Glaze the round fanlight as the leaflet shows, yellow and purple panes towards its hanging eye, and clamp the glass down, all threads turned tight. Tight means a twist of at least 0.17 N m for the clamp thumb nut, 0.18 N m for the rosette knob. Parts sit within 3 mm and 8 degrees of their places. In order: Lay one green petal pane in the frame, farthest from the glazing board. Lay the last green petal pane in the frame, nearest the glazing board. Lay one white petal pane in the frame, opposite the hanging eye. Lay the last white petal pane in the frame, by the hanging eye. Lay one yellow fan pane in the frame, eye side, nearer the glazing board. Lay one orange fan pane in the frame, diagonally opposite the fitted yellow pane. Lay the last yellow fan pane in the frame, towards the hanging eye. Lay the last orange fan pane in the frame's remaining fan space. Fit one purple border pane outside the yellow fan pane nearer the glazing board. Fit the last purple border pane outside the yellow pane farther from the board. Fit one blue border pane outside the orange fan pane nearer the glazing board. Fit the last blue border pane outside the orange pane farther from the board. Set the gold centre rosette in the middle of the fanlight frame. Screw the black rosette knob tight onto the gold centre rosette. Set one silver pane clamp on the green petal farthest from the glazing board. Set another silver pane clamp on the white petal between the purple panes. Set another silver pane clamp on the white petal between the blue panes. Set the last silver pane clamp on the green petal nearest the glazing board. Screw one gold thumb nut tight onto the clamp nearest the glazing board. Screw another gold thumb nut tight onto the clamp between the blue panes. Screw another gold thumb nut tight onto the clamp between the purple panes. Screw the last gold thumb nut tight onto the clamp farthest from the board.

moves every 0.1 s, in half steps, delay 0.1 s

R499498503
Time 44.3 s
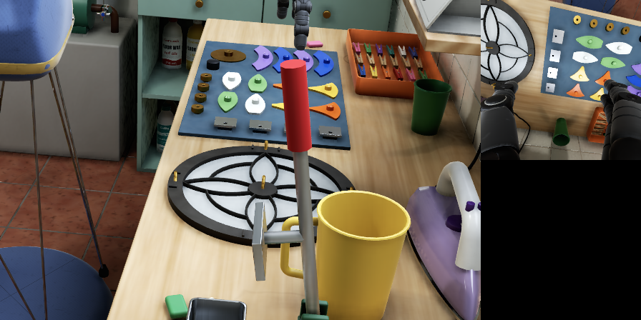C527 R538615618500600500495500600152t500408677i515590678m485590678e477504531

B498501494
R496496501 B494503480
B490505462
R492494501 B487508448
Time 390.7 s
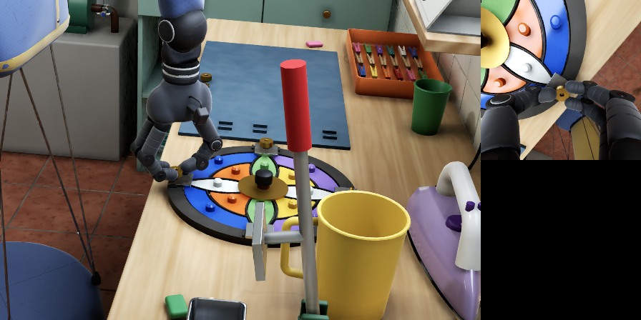C527 R487664552500600500407500464013t500481658i515516659m485518660e407543489

R498498501500598500500
R498498501497600499500
R498498501497598499500e496512495
R498498501500596500500
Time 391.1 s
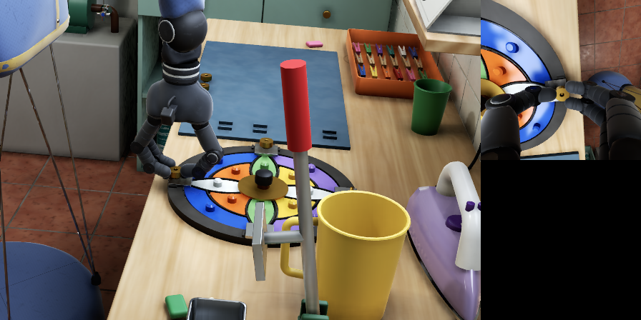C527 R487664551500600499406500535013t500481658i515516659m485518660e407545489

R498498501500596500500e494508496
R499498503499596498500
R499498503497596499500e497506497
R499498503500598500500
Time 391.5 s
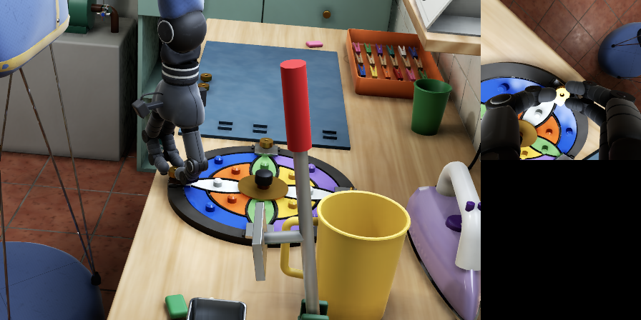C527 R487664551500600500452500588013t500482658i515516659m485518660e406546489

R499498503498598501500
R499498503497598499500e497508497
R499498503497598499500
R499498503500598500500e497506499
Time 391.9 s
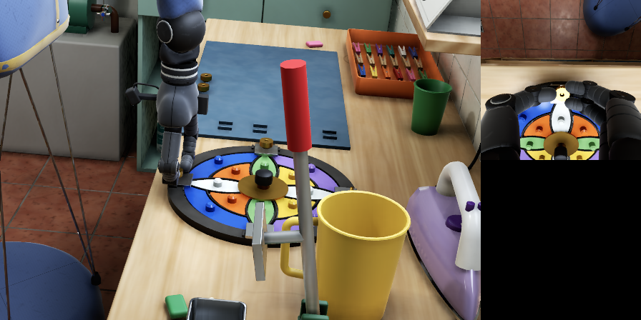C527 R486664551500600500521500598013t500482658i515516659m485518660e406547488

R501498502500598500500
R501498502498596501500
R501498502498598501500e499508498
R501498502498596501500
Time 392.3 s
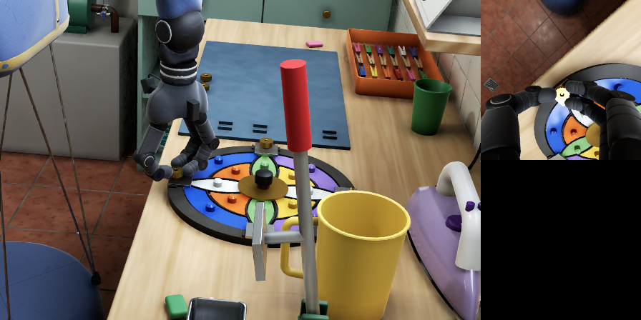C527 R486664552500600500580500560013t500481658i515516659m485518660e405549488

R501498502498598501500e499504498
R500498500500598500500t500508496i500494497m500493497
R500498500500598500500t500503499i500498499m500498499e497506499
R500498500498598501500t500499500i500501500m500501500
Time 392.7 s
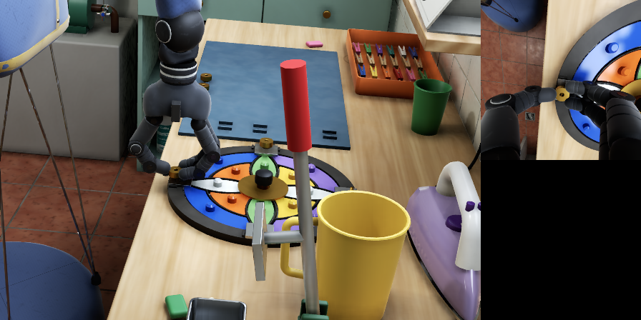C527 R486664552500600501600500492013t500481658i515516659m485517660e405550488

R500498500498576501500t500498500i500502500m500502500
R500498500500536500500t500498499i500503500m500504500
Rm500503500
R499496503500500500500t500499500
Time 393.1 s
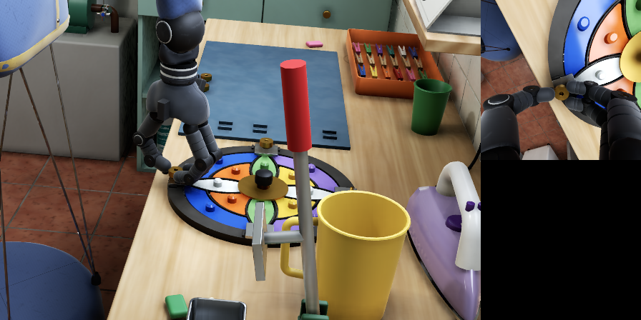C527 R486665552500600500587500450018t500478658i515518659m485520660e405550487

hold
hold
R499498503500460500500e501498502
R498498501500420500500
R498496501500402500500e495498498
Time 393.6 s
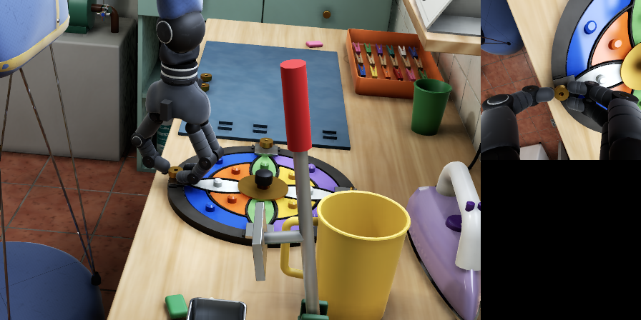C527 R486665552500600500595500468020t500478658i515519659m485521660e406550488

R498496501500402500500
R499496503500402500500e497496499
R499498503500402500500
R501498502500402500500i500501500e497496499
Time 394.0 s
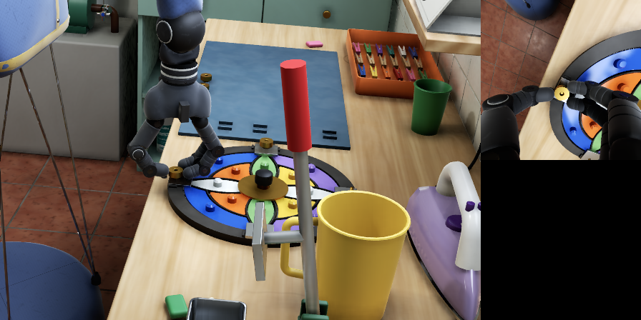C527 R486664551500600500592500539020t500478658i515519659m485521660e406549488

R500498500500404500500
R501496502500404500500e497496499
R499496503500402500500
R499496503500402500500e497496499
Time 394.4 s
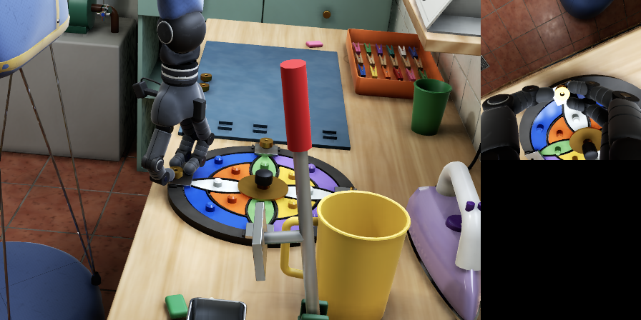C527 R487665551500600500544500590020t500478658i515520659m485521660e406548488

R499498503500402500500i500501501
R501496502500402500500e497496499
R499498503500404500500
R499498503500404500500e497498499
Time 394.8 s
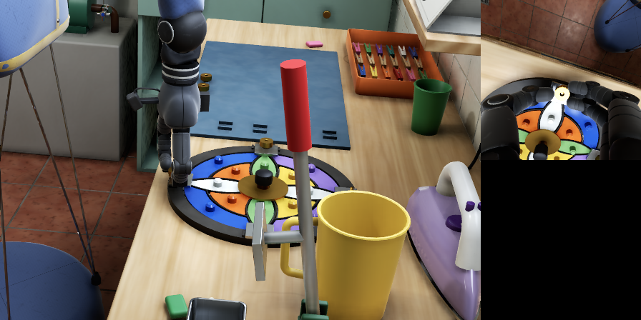C527 R487665551500600500474500597020t500478658i515521660m485521660e406547489

R499496503500402500500
R501496502500404500500e497496499
R499498503500404500500
R500496504500404500500e497496499
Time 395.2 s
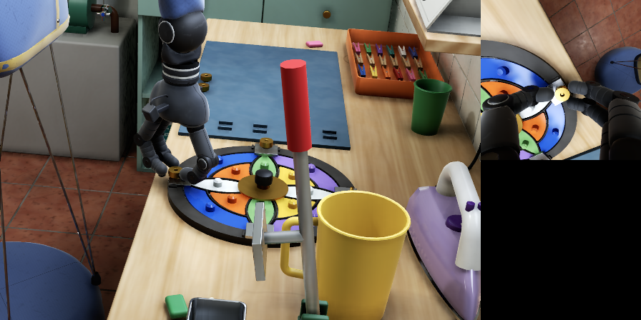C527 R487665551500600500417500556020t500478658i515521660m485521660e407545489

R500496504500402500500
R500496504502404499500e496496500
R497498503502404499500
R497498503500402500500e497498499
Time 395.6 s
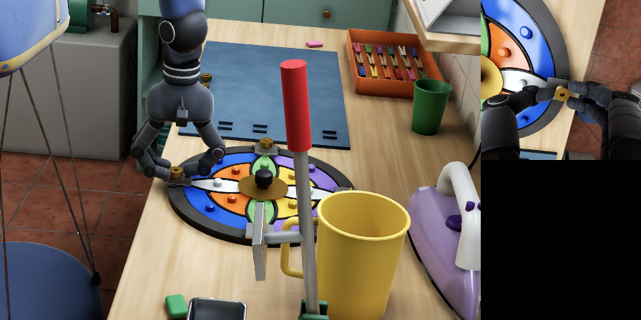C527 R487665552500600500401500488020t500478658i515521660m485521660e407544489

R497498503500402500500
R499496503500402500500e495494498
R497496503500402500500
R497496503499402498500e496496500
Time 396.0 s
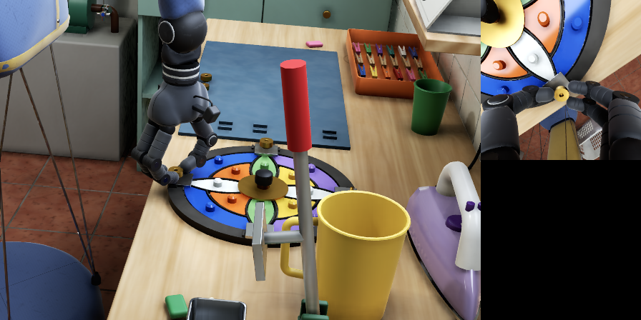C527 R487665552500600500434500425021t500477658i515521660m485521660e407543490

R497498503502404499500t500501500i500499500
R496496502502404499500t500503499i500497499m500498500e496500502
R496496502500402500500t500505498i500496498m500496499
R496496502500404500500t500509496i500493497m500493497e498496501
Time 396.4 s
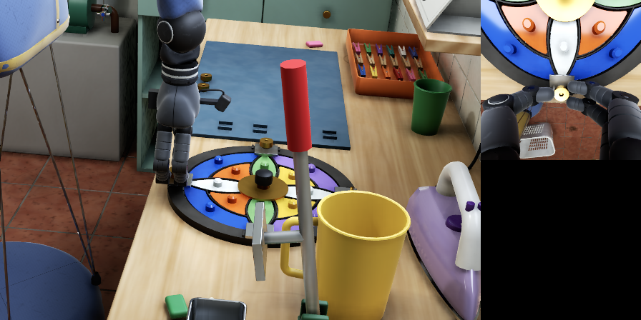C527 R487665552500600500500500400019t500478658i515520660m485520660e407541490

R498498501500404500500t500513493i500491495m500491495
R498498501500446500500
R500498500500520500500t500512495i500492497m500492497e494504496
R500498500500578500500i500491497
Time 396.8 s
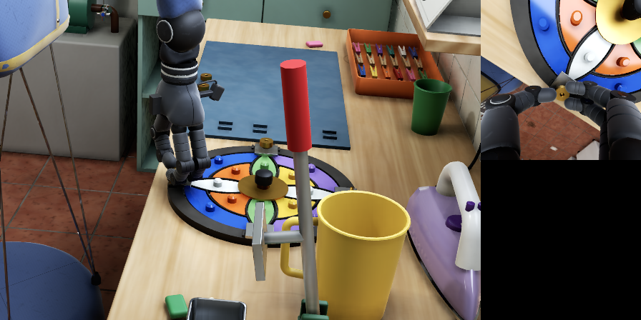C527 R486665552500600500547500411012t500482657i515516658m485517658e407540490

R500498500500598500500m500491497e497510497
R500498500500602500500t500512494i500491496m500491496
R500500500500600500500t500511494
R500500500500600500500e496512495
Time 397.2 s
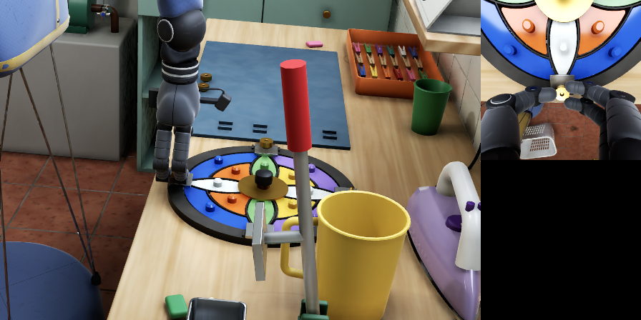C527 R487664552500600500480500402012t500482658i515516659m485517659e407541490

R500500500500600500500
R500500500500600500500t500510494i500493496m500492496e497510497
R500500500500600500500t500510495
R498500501500600500500m500493496e497510497
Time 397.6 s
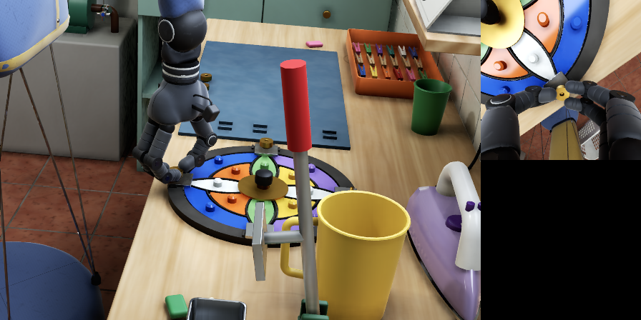C527 R487664552500600500421500439012t500482658i515516659m485517659e407542490

R498500501500600500500
R498500501499600498500
R497500499499600498500e495510498
R497500499500600500500
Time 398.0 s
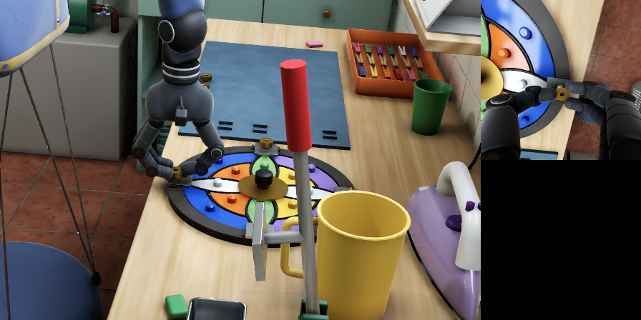C527 R487664552500600500400500507012t500482657i515516659m485517659e407544489

R498500501500600500500
R498500501498600501500e495512494
R496500502498600501500
R496500502500598500500e491510495
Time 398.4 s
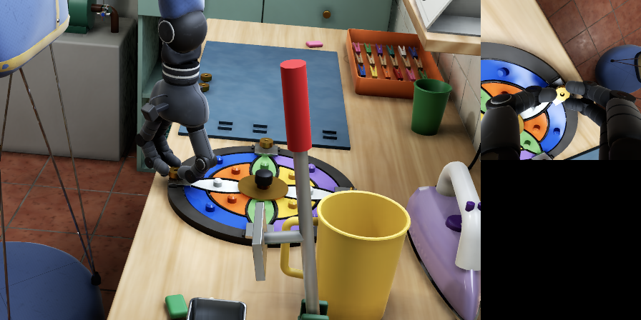C527 R487664551500600500430500571012t500482657i515517659m485517659e407545489

R496498502499600498500
R496498502497600499500
R499500503498600501500e498508496
R499500503500598500500
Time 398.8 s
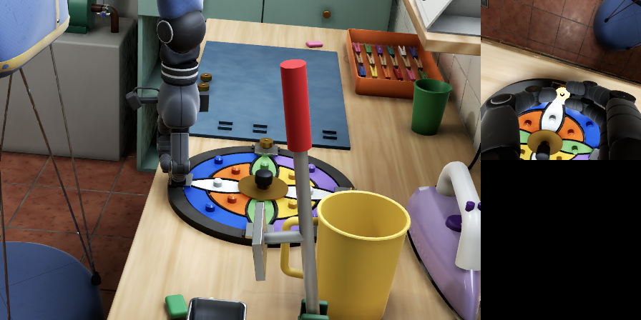C527 R487664551500600500494500600012t500482657i515517659m485517659e406547488

R499500503500598500500e497504499
R499500503498596501500
R499500503498598501500
R499498503500598500500e494514496
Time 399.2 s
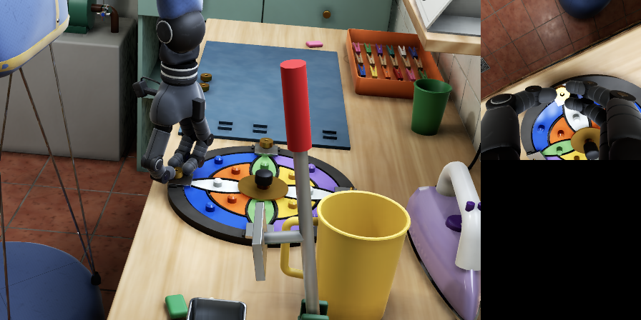C527 R486664551500600500562500579012t500482657i515517659m485517659e406547488

R499498503500598500500
R501500502498598501500e502506499
R501500502498598501500
R501498502498598501500t500505497i500496498m500496498e499506498
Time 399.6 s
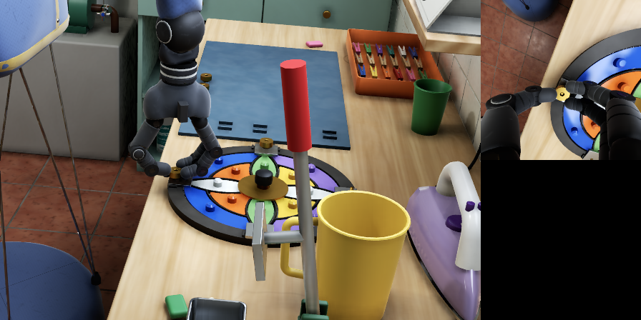C527 R486665552500600500598500519012t500482657i515516659m485517659e405549488

R501500502500598500500t500501500i500500501m500500501
R501500502500586500500t500498500i500502500m500502500e497506499
R500498500500518500500t500498500i500503500m500503500
R500498500500446500500t500498500i500503500
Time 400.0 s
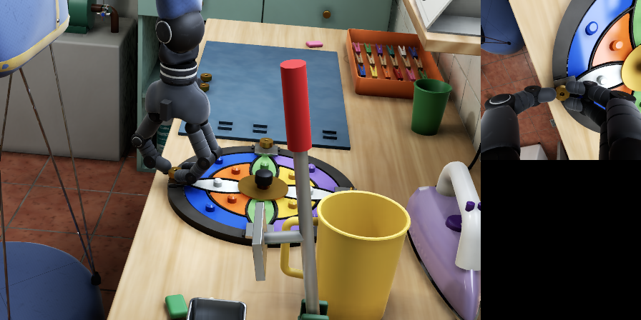C527 R486665552500600501591500458014t500480658i515517659m485518659e405550487

R500498500500408500500m500501500e497498499
R498498501500402500500
R501496502500402500500e500496500
R499496503500404500500t500501499
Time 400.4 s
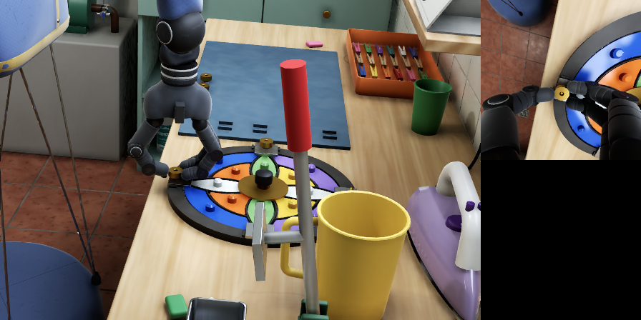C527 R486665551500600500598500521018t500478658i515519659m485520659e405549488

R500496500500402500500e497496499
R498498501500402500500
R501498502500402500500e497494499
R501496502500404500500
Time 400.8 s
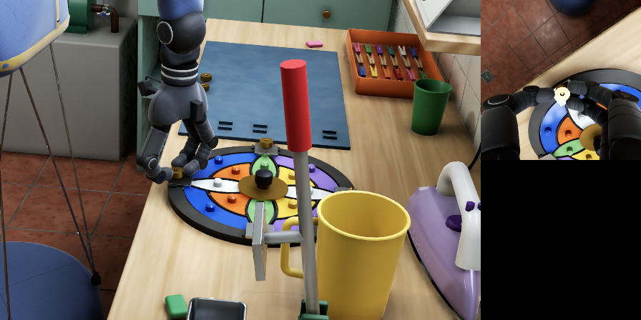C527 R486665551499600500559500581018t500479657i515520659m485519659e406548488

R501496502500404500500e497496499
R499498503500402500500t500499500
R499498503500402500500e497498499
R499498503500404500500t500499500
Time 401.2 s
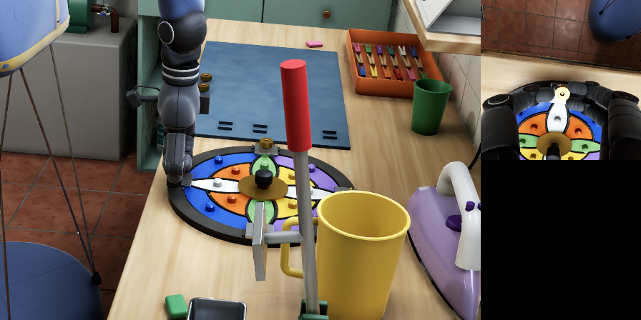C527 R487665551500600500492500600018t500478657i515520659m485519659e406547488

R499496503500402500500t500500501m500501500e497496499
R499496503500402500500t500500501i500501501m500501501
R500496504500402500500e497496499
R500498504502404499500m500501501
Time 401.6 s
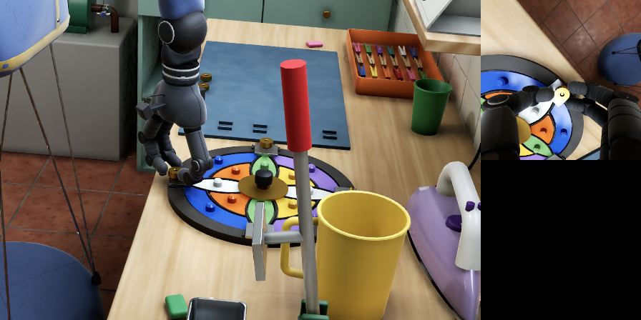C527 R487665551499600500428500570019t500478658i515520659m485520659e407546489

R499496503502404499500e496494502
R499496503500404500500
R500496504499402498500
R497498503500402500500e497500499
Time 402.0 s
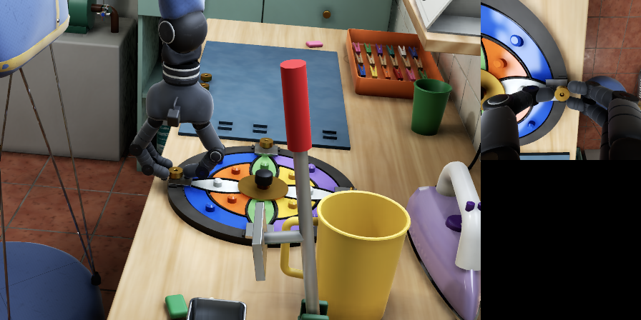C527 R487665552500600500400500505020t500478658i515520660m485521660e407544489

R497498503500404500500
R499496503500404500500e495496498
R497496503500402500500
R497496503500402500500e495496498
